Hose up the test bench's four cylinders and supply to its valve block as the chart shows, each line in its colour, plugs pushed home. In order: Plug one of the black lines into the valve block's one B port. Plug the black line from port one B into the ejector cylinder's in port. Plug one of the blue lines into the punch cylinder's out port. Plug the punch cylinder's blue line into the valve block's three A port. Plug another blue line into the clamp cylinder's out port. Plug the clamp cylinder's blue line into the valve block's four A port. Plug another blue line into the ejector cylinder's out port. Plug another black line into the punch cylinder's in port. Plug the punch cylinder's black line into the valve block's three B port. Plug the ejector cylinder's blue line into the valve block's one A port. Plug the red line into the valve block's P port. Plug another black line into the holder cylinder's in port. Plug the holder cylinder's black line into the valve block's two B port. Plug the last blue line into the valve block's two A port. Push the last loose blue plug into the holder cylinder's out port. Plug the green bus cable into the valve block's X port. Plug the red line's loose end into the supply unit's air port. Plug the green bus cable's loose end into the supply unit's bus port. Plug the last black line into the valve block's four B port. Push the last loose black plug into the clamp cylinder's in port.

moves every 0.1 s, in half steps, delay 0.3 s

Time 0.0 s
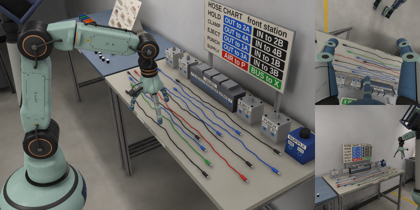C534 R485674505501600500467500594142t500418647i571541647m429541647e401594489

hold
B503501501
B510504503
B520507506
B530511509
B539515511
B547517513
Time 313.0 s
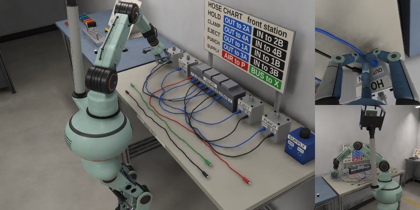C534 R496740735535592517555465576003t500490633i512496632m496498633e454632657

Ri468490468
hold
R498502500t500519482i471492473m526488469
R496502500t500507492i484499488m511496486
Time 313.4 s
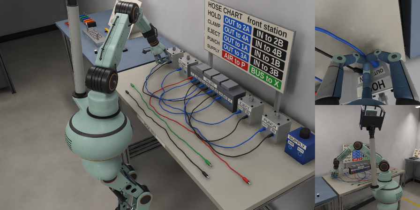C534 R496740735534593517555466577001t500492633i512498632m496500633e454632657

R496500500t500493499i500508498m493507497
R496498500t500488502i504511501m487510500
R490482496t500486502i505511501m486510501
R486458489t500489502i505507501m487510502
R479454481498492502500t500498500i502502501m491507501
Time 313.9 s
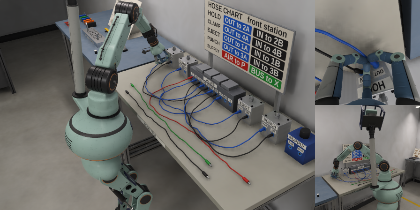C534 R495740734534593516555467577005t500490630i513503631m493502631e454632657

R473462473498482502500i500499500m499501500
R469474467498472504500m503498500
R469486463496468504500t500501499
R472494461496466504500
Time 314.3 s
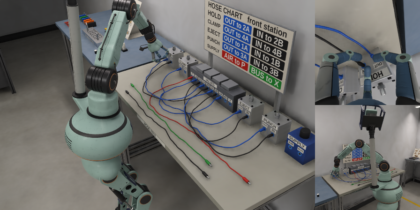C534 R491733731533593518551467579029t500478633i518511633m479513632e452626653

R470498459496464506500t500501500
R470498459496466506500
R470496461496466504500
R470496461494466504500
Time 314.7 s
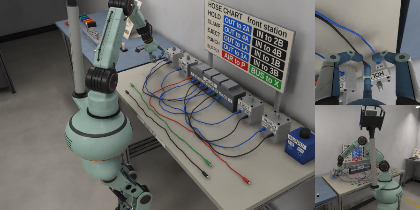C534 R484730723525594523530470590024t500480632i517510632m482510632e450617645

R470498461494466504500
R470498461494464504500
R470498461494464504500
R470498461494466502500
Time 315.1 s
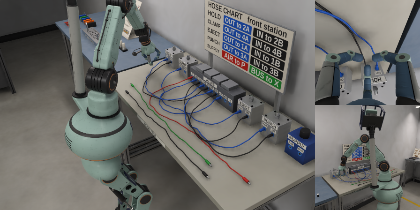C534 R477729714517595525506474596024t500480633i517510632m483510632e449612638

R468498461496466502500
R468500461494466502500
R470500461494466502500
R470498461494464502500
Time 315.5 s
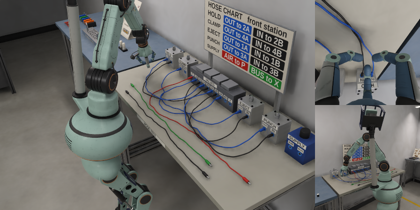C534 R470729705509597524480478595024t500480633i517510632m483510632e448607632

R470500459494464502500
R468500461494464500500
R468500461494466500500
R470500461494466500500
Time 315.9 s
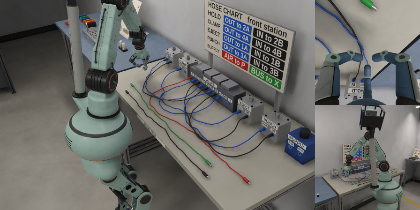C534 R463729696502598522455481588024t500480633i517510632m483510632e446604627

R470500461494464500500
R468500461494466498500
R468500461496466498500
R473500467496470500500
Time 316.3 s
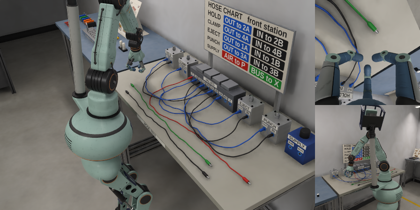C534 R456729687497598518434485573024t500480633i517510632m483510632e444602622

R479500475496476500500
R487500483496484500500
R494500494
hold
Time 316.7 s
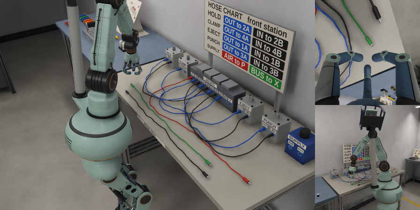C534 R450729680495599515419488557024t500480633i517510632m483510632e441599618

hold
hold
hold
R504522492
R511544484
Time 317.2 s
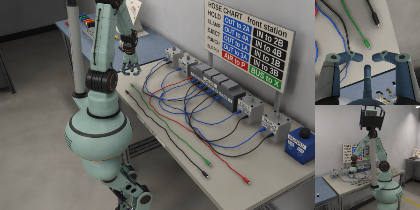C534 R448729678494599512415489552024t500480633i517510632m483510632e441599617

R513558478502502498500
R513562478
R509554482
R506542492
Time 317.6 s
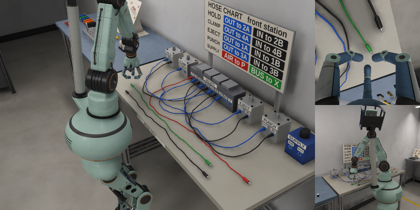C534 R449736676494599513415489552024t500480633i517510632m483510632e442600620

R502534496
R500532498
R500518500500502500500
hold
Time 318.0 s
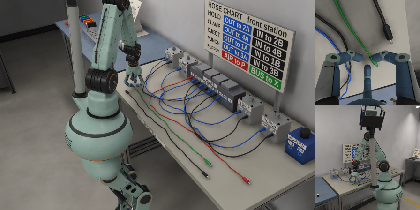C534 R451747673495599513415489552024t500480633i517510632m483510632e447605628

hold
R500502500
R500504500t500499500
R500500500
Rt500498501
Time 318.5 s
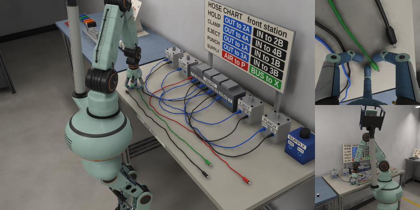C534 R451750673495599513416489553023t500481632i517510632m483510632e448608632

Rt500499501
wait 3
R498502500500498500500t500504500i496498500m504498500
R496502500
R496502500t500504500i496498500m504498500
R496502500t500503501i496497500m504497500
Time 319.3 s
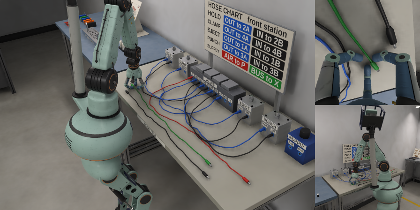C534 R451750673495599513416489553024t500480632i517510632m483510632e448608632

Rt500503501i496497500m504497500
R498502498t500503501i496497500m504498500
Rt500504501i495498500m505498500
R498502500t500504501i495497500m505498500
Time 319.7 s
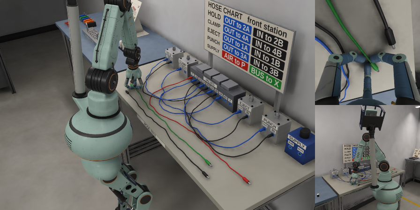C534 R450750672495599513415489552012t500486632i512507633m487507633e448608632

Rt500504500i499499499m505498500
Rt500500499m506498500
Rm506498499
R500500502m506498499
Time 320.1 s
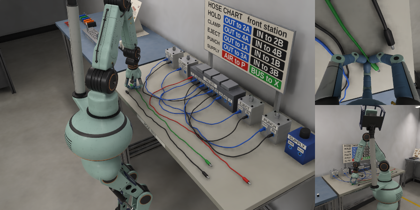C534 R450750672495599513415489552006t500489633i510507634m491504633e448608632

R502480500i499499499m506498499
R504460502i498499498m503500498
R504452502t500503498i494497496m505498495
R502456502
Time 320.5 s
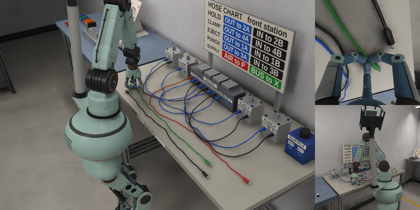C534 R450750672495599513415489552005t500488633i512507634m495502634e448608632

R502474500
Rm505499497
R500500500
Rm504499497
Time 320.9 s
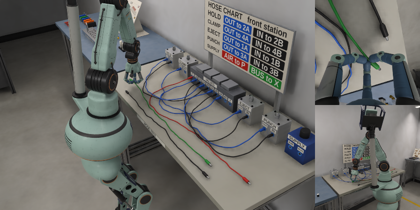C534 R451740673495599514415489552003t500490632i512506633m495501633e445603624

Rt500501500i495498498
hold
hold
hold
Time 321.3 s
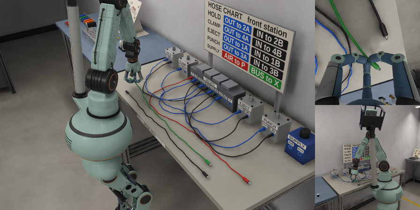C534 R451740672495599513415489552003t500490632i512506633m495501633e445602623

R524490503500510502500
R550478502498520502500t500503498i493497495m507498495
R570470499498528500500t500505497i490496494m509497494
R580468495500534498500
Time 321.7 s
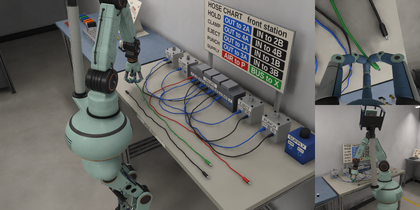C534 R451739673495599513416489553003t500490632i512506634m495501633e445602623

R584470489500536500500t500505497i489495493m510497493
R585472483498536500500t500506496i487494491m512496491
R585474477498536498500t500508495i486493490m513495490
R581480473498536498500t500509494i484492488m515494488
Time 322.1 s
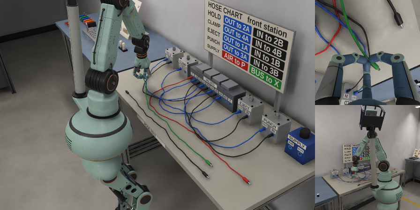C534 R467733672498599514430488571002t500491632i512505633m495501633e447601618

R581484465498536500500t500510493i483492487m517493486
R580486459498536500500t500511492i481491485m518492484
R578488455498536498500
R576492449498536498500
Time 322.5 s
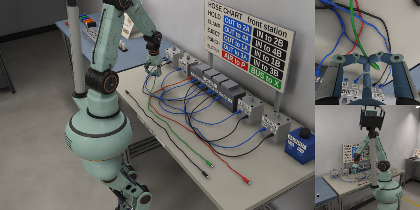C534 R486728667501599513452489587001t500491632i511505633m495501633e450600613

R576496443498536500500
R575500437498538500500
R573504431498536498500
R571506425498536498500
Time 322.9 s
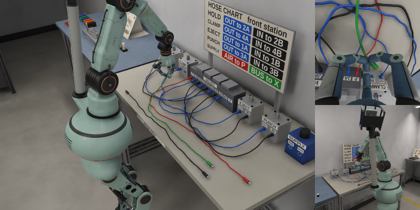C534 R501725658504599512474489596001t500492632i511504633m495500633e454601610

R569510423498536500500
R565512421498534500500
R563514420498534498500
R561514418498536500500
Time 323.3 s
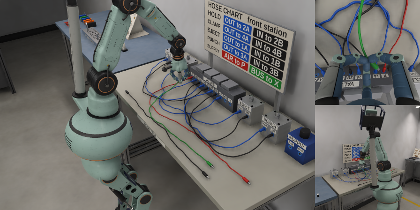C534 R520726640506599510506490599001t500492632i511504633m495500633e461602607

R561514418498536500500
R563514416498536500500
R563514418498534500500
R563516418498534498500
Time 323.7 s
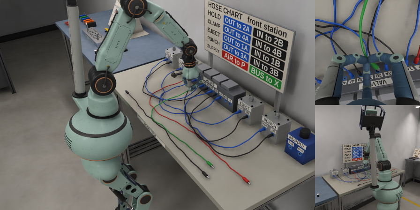C534 R534729622508599507532490594001t500492632i511504633m495500633e469605602

R563516418498536498500
R561516424500534500500
R556518444500526500500
R549522466498516498500
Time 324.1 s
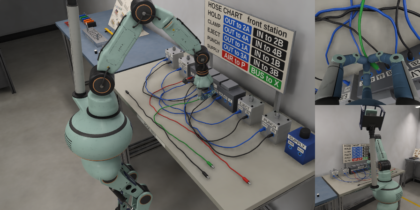C534 R549732604509599505556491582001t500492632i511504633m495500633e478610597

R543524486498508498500
R536522495
R522514499
hold
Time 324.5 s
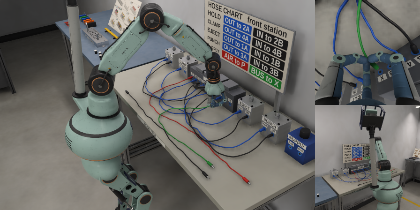C534 R561737593510599503570491571001t500492632i511504633m495500633e487617592

hold
hold
hold
hold
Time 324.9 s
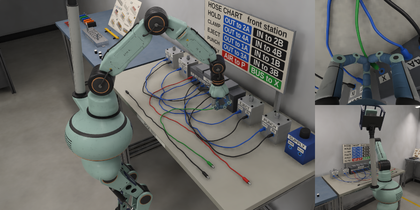C534 R564739593510599503570491571001t500492632i511504633m495500633e491622592

hold
R502498500500496500500
R508498502500490500500m519492484
R510500502500486500500
R510502502500490498500
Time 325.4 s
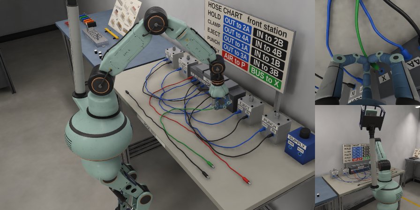C534 R564739593510599503570491571001t500492632i511504633m495500633e491621592

R510504500
R510504500500498500500
R510506500
R510504502
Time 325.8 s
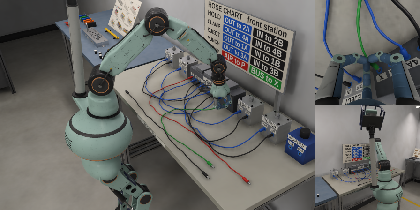C534 R567739593511599504564490576001t500492632i511504633m495500633e492622592

R508500504
R506498506
R508498506
R512500506
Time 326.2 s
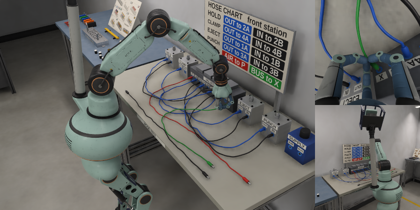C534 R569740593510599504564491577001t500492632i511504633m495500633e494624592

R512500506
R498500500
hold
hold
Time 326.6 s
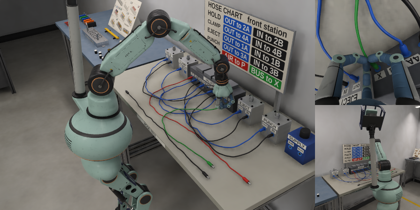C534 R570740594510599504564491577001t500491632i511503633m495500633e494625592

hold
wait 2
R502500500508498488500t500514489i479490481m521490480
R506498502515498475500t500520482i472486470m528487468
R508496502517498469500t500521481i471486468m529486466
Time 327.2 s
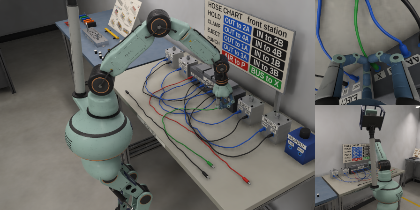C534 R569740594510599504564491577001t500492632i511504633m495500633e494624592

R508498502515498471500
R512500502509498480500
R514498505502500492500
R518498509
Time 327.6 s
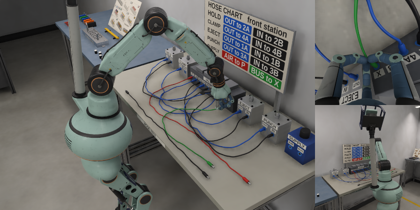C534 R570740595525596513560474576000t500492632i510503632m495500632e491621590

R524500513
R526500513
R526498513
R520498509
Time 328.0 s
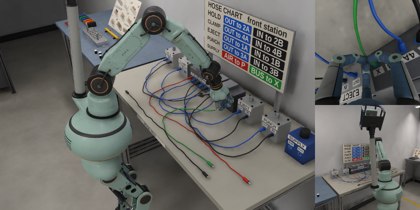C534 R571739595533593517557467575001t500491632i510501632m495498632e490620589

hold
R510498502
R498498498
R492498496
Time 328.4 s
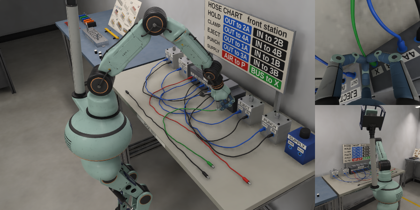C534 R573740596532593517557467575001t500490632i510500632m495497632e491621589

R488498494
R490498494
Ri471487468
R496498498t500521480m530487466
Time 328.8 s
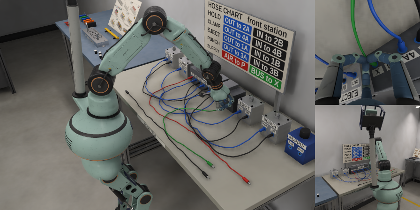C534 R572740595533593517557466575000t500491632i510501632m495498632e490620589

hold
Rt500521481i471487469m529486467
R494496498t500514487i478490478m522491477
Rt500500496i493499493m504501493
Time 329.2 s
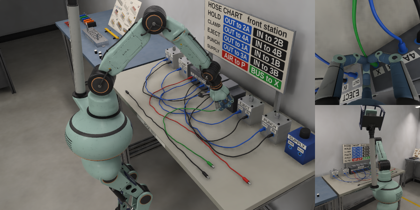C534 R571740595533593516557467575000t500492632i510502633m495500632e490619589

R494496496t500489500i506506499m490509499
R490490494t500487501i507507500m488510501
R484468489t500487503i508506501m488508503
R479452479t500495501i504503501m494504502
R466456453494508506500t500499500
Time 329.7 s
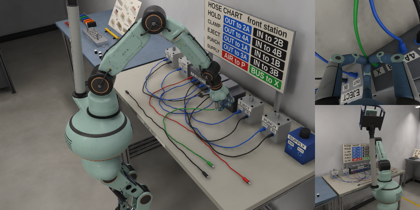C534 R570739594533593516557467575008t500487631i512506631m491505630e489619589

R459470424490518512500t500502500
R456484408487522516500
R456494400487522516500t500501500
R456500400487522516500
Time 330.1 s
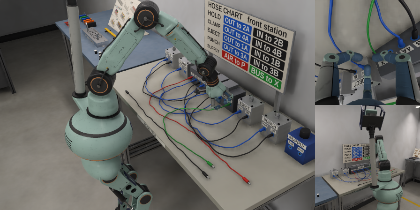C534 R564730586531594512561470574025t500479633i517510633m482510633e483613587

R456500400487524518500
R456500400487524518500
R458500404489522518500
R465500419491518514500
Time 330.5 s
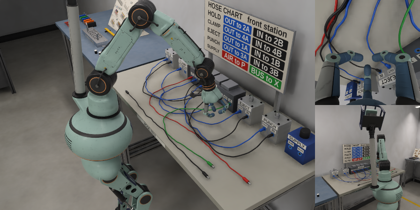C534 R554729564522598500575483564024t500480633i517510633m482510633e478610582

R476500441492514512500
R487500467
hold
hold
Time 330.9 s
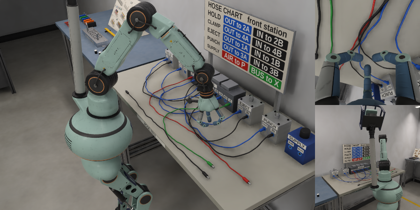C534 R547729547512599492584494554024t500480633i517510633m482510633e478610576

hold
B500499500
B500496500
R500500498 B499492500
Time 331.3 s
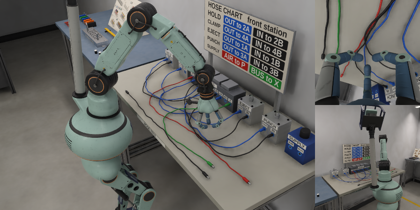C534 R545729543509599489586498551024t500480633i517510633m482510633e478611575

B499487500
B499483500
B499479500
B498475500
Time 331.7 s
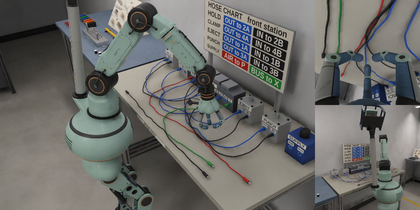C534 R546729541509599489586498551024t500480633i517510633m482510633e479611573

B498472500
B498469500
B498467500
B498466500
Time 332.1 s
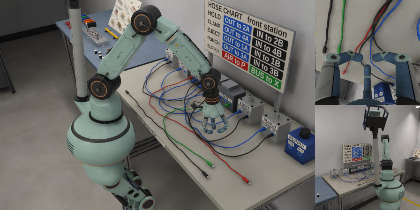C534 R550729532509599489586498551024t500480633i517510633m482510633e483611565

B498464500
B498463500
B497463500
B497463500
